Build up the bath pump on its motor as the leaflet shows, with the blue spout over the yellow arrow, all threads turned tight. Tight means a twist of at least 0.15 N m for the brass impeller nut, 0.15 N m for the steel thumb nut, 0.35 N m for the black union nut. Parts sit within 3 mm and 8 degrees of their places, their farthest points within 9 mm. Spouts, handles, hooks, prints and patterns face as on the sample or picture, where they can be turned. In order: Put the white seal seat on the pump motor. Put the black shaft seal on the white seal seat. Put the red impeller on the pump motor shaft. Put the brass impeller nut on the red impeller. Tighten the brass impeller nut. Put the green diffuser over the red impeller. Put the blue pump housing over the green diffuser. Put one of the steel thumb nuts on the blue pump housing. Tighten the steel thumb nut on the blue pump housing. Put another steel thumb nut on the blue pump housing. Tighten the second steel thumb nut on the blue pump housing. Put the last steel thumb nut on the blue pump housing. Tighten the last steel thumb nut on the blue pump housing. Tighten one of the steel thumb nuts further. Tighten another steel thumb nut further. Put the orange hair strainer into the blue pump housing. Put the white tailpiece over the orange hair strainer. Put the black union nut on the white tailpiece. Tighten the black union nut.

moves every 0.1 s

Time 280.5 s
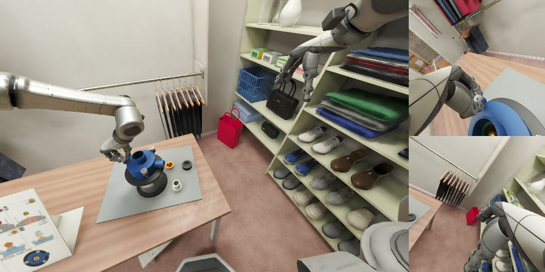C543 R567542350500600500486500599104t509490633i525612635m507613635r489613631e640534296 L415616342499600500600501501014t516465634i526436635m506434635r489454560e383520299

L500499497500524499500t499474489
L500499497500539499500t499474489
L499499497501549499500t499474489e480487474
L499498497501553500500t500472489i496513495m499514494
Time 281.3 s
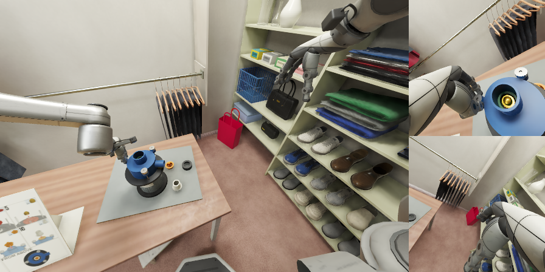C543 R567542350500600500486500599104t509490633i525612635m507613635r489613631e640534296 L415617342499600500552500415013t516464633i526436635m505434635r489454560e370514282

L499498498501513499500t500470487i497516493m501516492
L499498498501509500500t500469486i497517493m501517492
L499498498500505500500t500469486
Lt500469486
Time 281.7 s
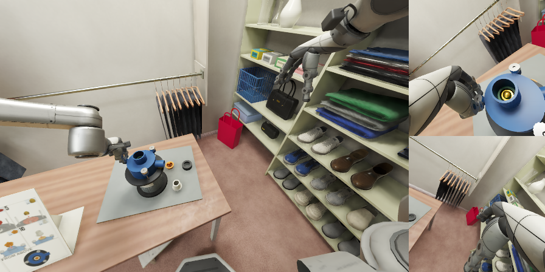C543 R567542350500600500486500599104t509490633i525612635m507613635r489613631e640534296 L415617341499600500540501408013t516464633i527436635m507433635r489454560e367514278

Lt500469487i496516494m499516493
Lt500470487i496515494
Lt499477491i497511496m499512495
L499499498500499499500t499492498i499504499m500504499
L499499498500497499500t500501500i501500500m501500500
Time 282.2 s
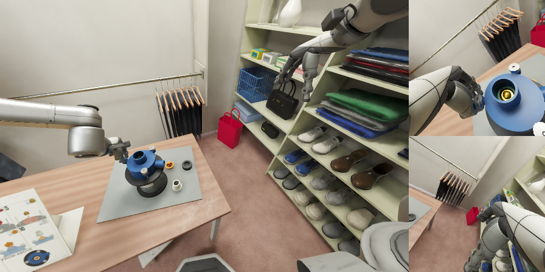C543 R567542350500600500486500599104t509490633i525612635m507613635r489613631e640534296 L415617341499600500540500408014t516465633i526436635m506433635r489454560e367514278

L499499498500494500500i500499500m501499500
L499499498500489500500
L500499498500476500500t500501499i499499499m500499499e514500521
L500499499500462500500t500503499i499498499m500498499
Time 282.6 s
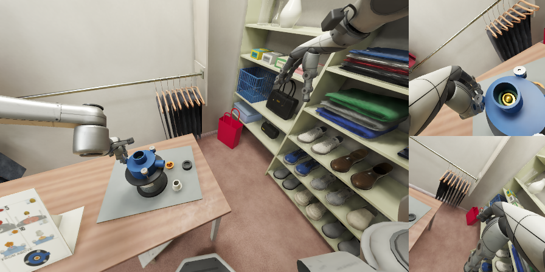C543 R567542351500600500486500599104t509490633i525612635m507613635r489613631e640534296 L415616341500600500556500417018t516466633i527433635m507431636r489454560e370514282

L499499499500454500500t499506500i499494499m500495499r500501503
L499500499500453500500t499505501i499493500r500502506e526509534
L500500499500453500500m500497500r500502508
L500499499500453500500t500501501i499498501r500502507
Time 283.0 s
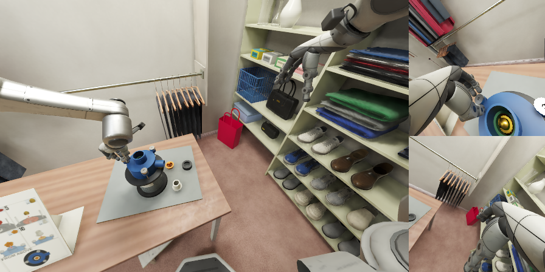C543 R567542350500600500486500599104t509490633i525612635m507613635r489613631e640534296 L415616341500600501595500470030t515472634i526426635m507426635r489456565e379517295

L500500499499453500500r500501505
L499500500499453500500r500500503
L499500500500453500500r500500502e512515515
L499499499500457500500
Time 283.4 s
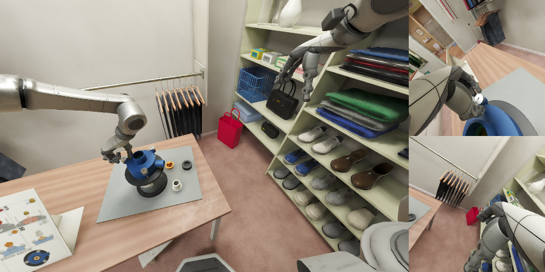C543 R567542350500600500486500599104t509490633i525612635m507613635r489613631e640534296 L415616341500600501593500536030t515472634i526426635m507426635r489456571e384523302

L499500499500473500500
L499500499500490500500
hold
L500499498500500499500
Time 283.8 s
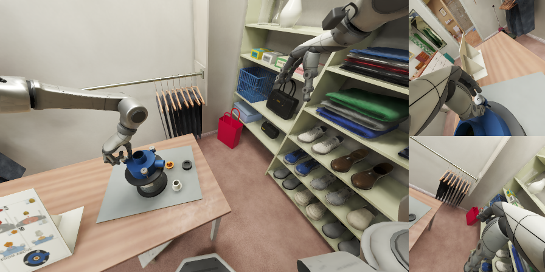C543 R567541350500600500486500599104t509490633i525612635m507613635r489613631e640534296 L415616341499600500582500558030t515472634i526426635m507426635r489457571e385526303

hold
hold
hold
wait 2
L498500499
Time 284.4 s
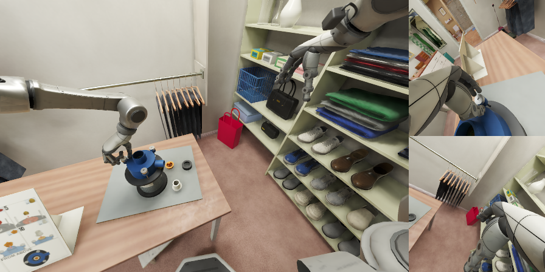C543 R567542350500600500486500599104t509490633i525612635m507613635r489613631e640534296 L415616341500600500582500558030t515472634i526426635m507426635r489457571e385526303

hold
hold
L500499498
hold
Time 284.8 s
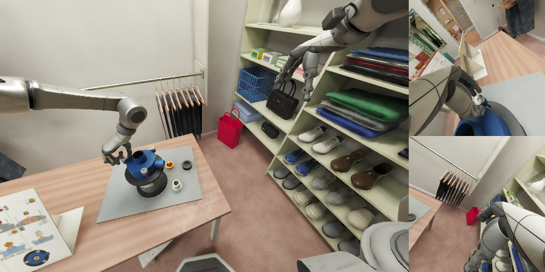C543 R567542350500600500486500599104t509490633i525612635m507613635r489613631e640534296 L414616341500600500582500558030t515472634i526426635m507426635r489457571e385526303

L500499499500501500500t501496500i500503500m500503501
L499499500500502500500t501495500i500505500m500506501
L499499500500505500500t501495500i500505500
L499499499500507500500t501496500i500505500m500506500
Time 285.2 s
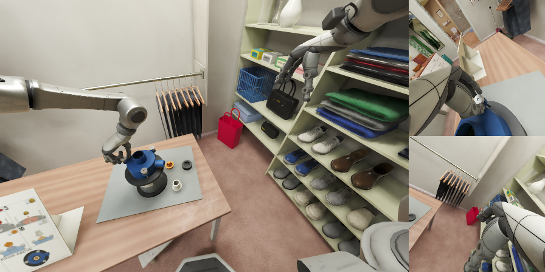C543 R567542350500600500486500599104t509490633i525612635m507613635r489613631e640534296 L414616342500600500584500554021t515468634i526431635m507431636r489457571e385525303

L499499499500517500500t500501500i500505500m500505500
L500499499501533500500t501490497i499504498m499505497r500500499
L500499498501545500500t502477492i498509496m499510495r500500497
L500499498500549500500t504464485i498514494m499515492
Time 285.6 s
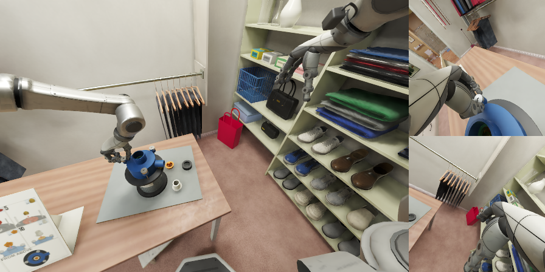C543 R567542350500600500486500599104t509490633i525612635m507613635r489613631e640534296 L415616342501600500600499508016t516466634i525434634m506434635r489457569e383522300

L500499498500546501500t505460480i497519492m499519490r500500497e489485485
L500499498501539501500t505459479i497519492m499520489r500500497
L499498498501530500500t505460479r500500497
L498498498500522500500t504461480i498520492m501520490r500500497
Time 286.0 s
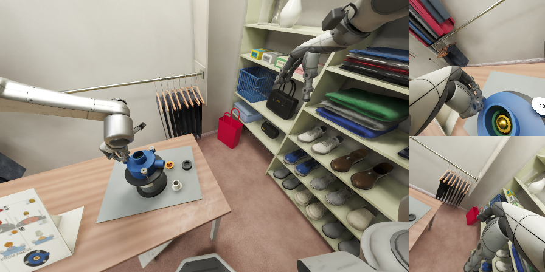C543 R567542350500600500486500599104t509490633i525612635m507613635r489613631e640534296 L415617342500600500591500458014t516464633i524433635m504434635r489457566e379517294

L498499498500515500500t504461480i498521491r500499497
L498499499500511500500t504461480r500499497
L500498500500507499500t503463482i496521492m498517492r500499497
Lt503465484i497519493m498515493
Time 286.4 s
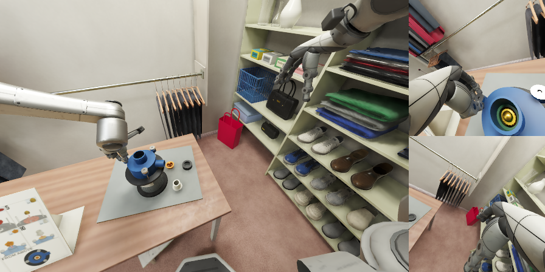C543 R567542351500600500486500599104t509490633i525612635m507613635r489613631e640534296 L415617341500600500584500446014t516464633i525433635m506436634r489456562e376516291

Lt502467485m499513493r500499498
Lt502469486i498518493m501512494
Lt501470487m500512494r500498499
L500499500501509500500t501472488i497516494m499511494
L501499500500523500500t501473488
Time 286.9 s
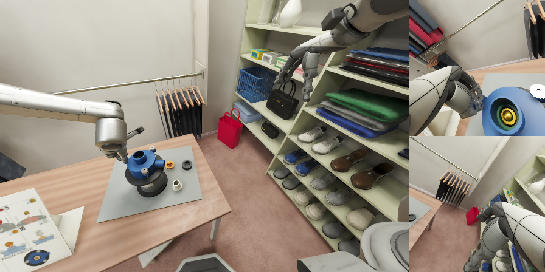C543 R567542351500600500486500599104t509490633i525612635m507613635r489613631e640534296 L415617341500600500582500443014t516464633i525433635m507436634r489454560e375516290

L501498500500533500500t501473489m499510495e484494477
L500498500500535500500t501469486i498520492m500512494
L501498500501530499500t502464482i498524490m500513493
L501498500501523499500t502462481i497526489m500513493
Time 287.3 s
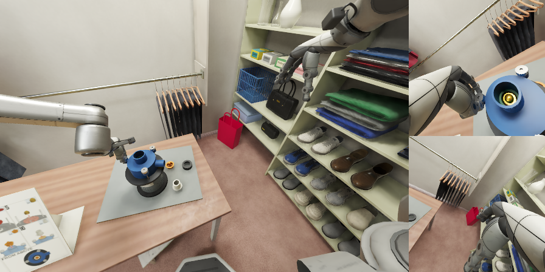C543 R567541351500600500486500599104t509490633i525612635m507613635r489613631e641534297 L415617341499600500550500413013t516463633i526431635m505438633r489453560e369514281

L501498501500516499500t502463481
L502498501500511500500t502462481i496528489m500513494
L503498500500507500500t502462481m501511495
Lt502462481
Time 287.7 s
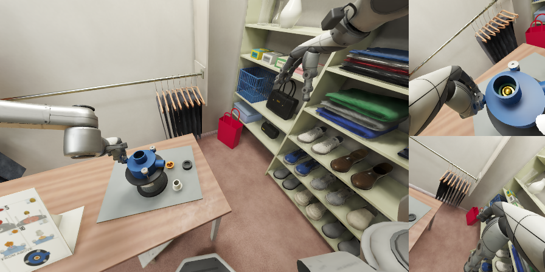C543 R567541351500600500486500599104t509490633i525612635m507613635r489613631e641534297 L414617341499600500534500406011t516463633i520430635m505441633r489453560e366514276

L503498500t501464482m501509495
Lt500467485i502527490m500507496
Lt499470487i503524491m500505497
Lt499484495i501513497m500503499
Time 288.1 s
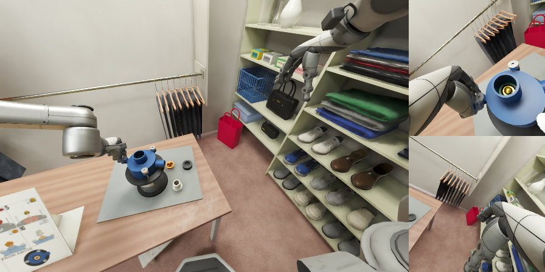C543 R567541351500600500486500599104t509490633i525612635m507613635r489613631e641534296 L414617341500600500533500406011t517463633i524430636m506441633r489453560e366514276

L503498501500498499500t500499500i497501500m501500500
L503498501500496499500t500501500i495499500m500499500
L503499501500493500500
L503499501500481500500t500500499i499499499m500499499e513499520
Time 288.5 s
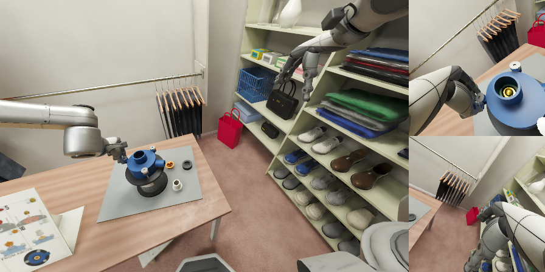C543 R567541351500600500486500599104t509490633i525612635m507613635r489613631e641534297 L414617341500600500538500408015t516465634i521428636m506440634r489453560e367514277

L503498501500463500500i499499499m500498499
L503498501500450500500t500503499i499495500m501494500
L503499501500446500500t499505500i501495500m501487501r500502505e531509543
L502499501500445500500t499506500i503497500m501486501r500503507
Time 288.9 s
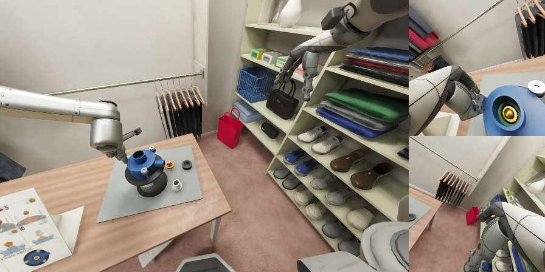C543 R567542351500600500486500599104t509490633i525612635m507613635r489613631e640534296 L414616342501600500584499446024t515469633i520424636m506434634r489454561e375516290

L500499499500445501500t499504501m501488502r500502508
L500500498499456501500t500501501i503502500m500497501r500501506
L500500498499477501500i503502500m500502501
L499500498500493500500i502503500r500500502
